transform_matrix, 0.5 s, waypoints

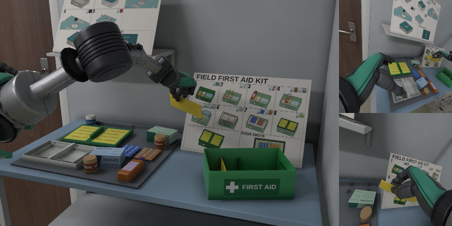R 543 -556 209, 49 8 -87, 73 -59 35, 0, tips 15 40 124, 23 53 125, 5 52 125, -10 42 56, -22 41 51. L 439 34 290, -10 -83 -55, -98 17 -7, 96, tips 15 12 123, 21 -106 124, 4 -106 125, -13 -107 122, -28 -104 102. Base. Camera -599 -711 507, 94 16 -29, 16 -99 -1
right matrix: 0.478 0.730 0.489 0.543 0.806 -0.585 0.085 -0.556 0.348 0.353 -0.868 0.209; gripper: 0.000; thumb: 0.015 0.040 0.124; index: 0.023 0.053 0.125; middle: 0.005 0.052 0.125; ring: -0.010 0.042 0.056; little: -0.022 0.041 0.051
left matrix: -0.151 -0.983 -0.105 0.439 -0.533 0.171 -0.829 0.034 0.832 -0.069 -0.550 0.290; gripper: 0.096; thumb: 0.015 0.012 0.123; index: 0.021 -0.106 0.124; middle: 0.004 -0.106 0.125; ring: -0.013 -0.107 0.122; little: -0.028 -0.104 0.102
base: 0.000 0.000 0.000

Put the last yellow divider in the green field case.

right matrix: 0.735 0.574 0.361 0.408 0.588 -0.805 0.084 -0.700 0.338 0.150 -0.929 0.208; thumb: 0.017 0.059 0.116; index: 0.021 0.043 0.121; middle: 0.005 0.043 0.120; little: -0.021 0.041 0.052
left matrix: -0.151 -0.983 -0.104 0.439 -0.534 0.170 -0.828 0.034 0.832 -0.070 -0.550 0.289
